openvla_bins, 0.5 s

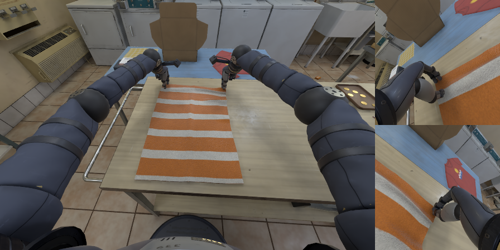R 193 -206 740, -1 68 73, 6 -73 68, 0, tips 14 41 125, 20 48 125, 7 50 127, -10 43 56, -22 42 51. L -123 -227 780, 0 62 78, -6 78 -62, 23, tips 15 -27 124, 24 -66 126, 7 -65 125, -10 -40 66, -21 -39 59. Base. Head 3 50. Camera 1334, 0 -64 -77

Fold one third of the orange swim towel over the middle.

128 128 128 128 128 128 1 128 128 128 128 128 128 128 128 128 128 128 128 128 128 128 128 129 129 128 128 128 62 128 128 128 128 128 128 128 128 128 128 128 128 128 128 128 128 128 128 128 128
